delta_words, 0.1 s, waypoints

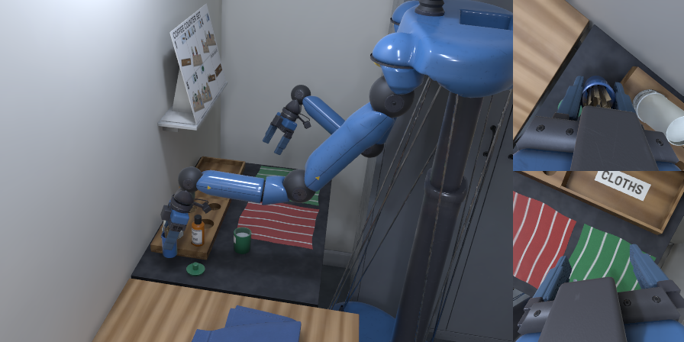R 101 919 1850, -44 88 -20, -41 0 91, 94. L -233 1003 1333, -33 94 -9, -27 0 96, 46. Base. Camera 1101, 2 49 87, 100 -4 0

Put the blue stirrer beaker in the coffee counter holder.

R right 1 near 1 tipaway 0 L right 14 up 89 away 36 ccw 1 close 8 B500500500
